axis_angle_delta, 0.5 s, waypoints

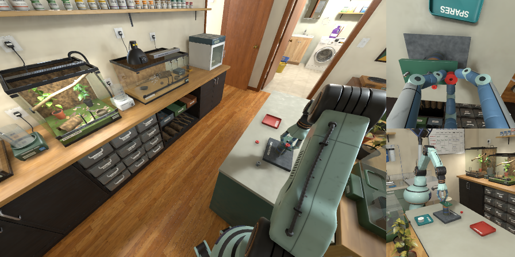R 262 -529 149, 0 0 -100, -9 100 0, 19, tips 0 -17 146, 17 8 147, -15 9 146. Base. Camera 47 176 739, 66 -29 -69, -41 -91 0

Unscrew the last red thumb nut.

position: 0.1 0.0 0.0; rotation: 0.00 0.00 -1.00 27.8; gripper: 3.4; thumb: 0.0 -0.9 0.0; index: 0.6 0.5 0.1; middle: -0.8 0.4 0.1
base: 0.0 0.0 0.0
